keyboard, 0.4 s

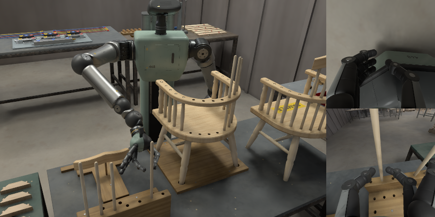R -38 729 851, 31 38 -87, -94 0 -33, 23, tips 0 -21 145, 23 103 129, 0 19 147, -23 102 129. L 268 1354 1842, -2 100 -1, 13 0 -99, 20, tips 0 20 145, 23 -18 146, 0 -18 146, -23 -18 146. Base. Camera 1566, 1 48 88, 100 -3 0

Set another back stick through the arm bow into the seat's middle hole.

R> d9 f2 s25 x5 thumb 0 2 0 index 0 1 -1 middle 0 -1 0 ring 0 2 0
